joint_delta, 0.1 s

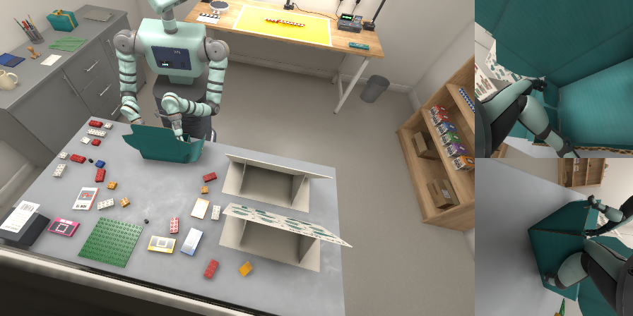R joints 21 13 -17 113 52 -83 -46, 499 -89 821, 65 -10 -75, 8 99 -6, 9, tips 10 26 103, 17 47 103, 4 49 103. L joints 35 2 -30 111 39 -149 116, 472 76 860, 3 1 -100, -89 -46 -3, 81, tips 12 31 89, 18 -110 90, 2 -111 91. Torso joints 220. Base. Camera 1166 348 1741, -57 3 -82, -5 100 7

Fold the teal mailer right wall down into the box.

R489505499489491548458491t504512496i500498499m500500500 L503497507495505499498500t500500500i500499499m500503502 T499 B500500500
